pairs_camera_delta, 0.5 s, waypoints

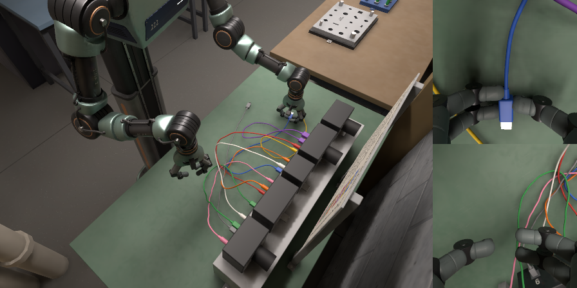R -79 96 889, 2 57 82, 93 -32 21, 21, tips 0 -19 130, 12 19 130, -12 18 131. L 329 -111 1235, 8 57 82, -87 -36 33, 8, tips 0 15 128, 12 -8 129, -12 -11 130. Base. Camera 954, -2 -57 -82

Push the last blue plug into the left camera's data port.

R: position x=+1 y=+0 z=+0 grip=-1 thumb thumb_x=+0 thumb_y=-1 thumb_z=+0 index index_x=+0 index_y=+0 index_z=+0 middle middle_x=+0 middle_y=+0 middle_z=+0 | L: position x=+0 y=-6 z=-9 rotation rx=+0.2 ry=+2.1 rz=+3.1 grip=-8 thumb thumb_x=+0 thumb_y=-16 thumb_z=-10 index index_x=+0 index_y=+12 index_z=-7 middle middle_x=+0 middle_y=+15 middle_z=-8 | base forward=+0 left=+0 turn_left=+0.0
